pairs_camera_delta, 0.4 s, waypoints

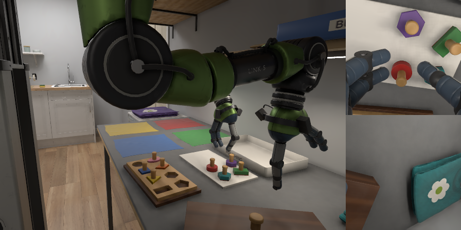R 286 108 487, 42 82 38, 80 -54 28, 126, tips 0 -75 146, 12 74 147, -12 74 147. L 181 108 765, -1 98 20, 52 18 -84, 30, tips 0 25 145, 12 -23 146, -12 -23 147. Base. Camera 1147, 1 -98 -20

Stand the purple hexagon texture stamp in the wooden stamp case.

R: position x=+0 y=+0 z=+0 | L: position x=+36 y=+38 z=+18 rotation rx=+0.1 ry=-2.3 rz=-0.7 grip=+1 thumb thumb_x=+0 thumb_y=+0 thumb_z=+0 index index_x=+0 index_y=+0 index_z=+0 middle middle_x=+0 middle_y=+0 middle_z=+0
